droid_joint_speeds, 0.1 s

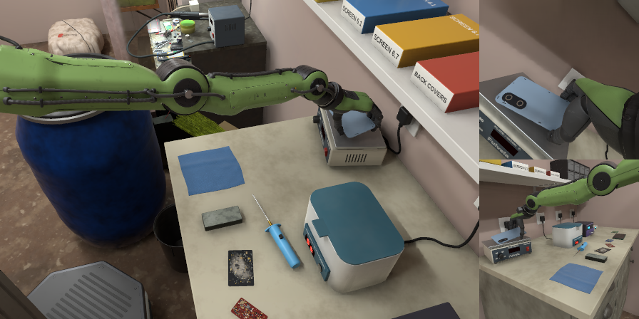R joints 62 39 16 -33 21, 640 -667 107, 16 -21 -96, 63 -73 26, 57, tips 15 10 124, 21 85 125, 4 78 124, -13 82 122. Torso joints 781. Camera -139 -774 728, 61 35 -71, 50 -87 0

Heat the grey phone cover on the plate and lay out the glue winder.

[-0.02, 0.00, 0.04, -0.02, 0.01, 0.39, 0.001, -0.037, 0.000, 0.001, 0.028, 0.000, 0.000, 0.020, 0.000, -0.001, 0.028, 0.000, 0.000]
